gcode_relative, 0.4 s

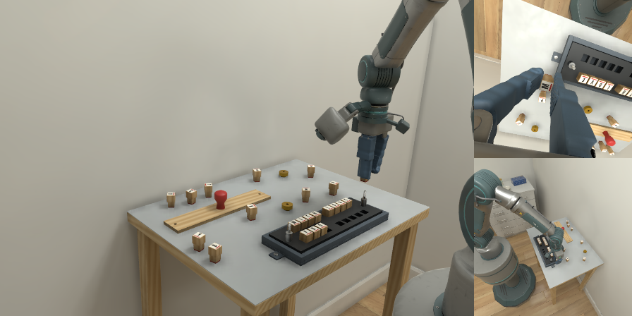R 415 -341 93, 0 0 -100, 11 99 0, 19. Camera -35 643 494, 63 -70 -34, -74 -67 2

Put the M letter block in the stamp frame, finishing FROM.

G91 G1 X-16.7 Y100.8 Z1.9 A0.7 B0.0 C45.1 S0.0
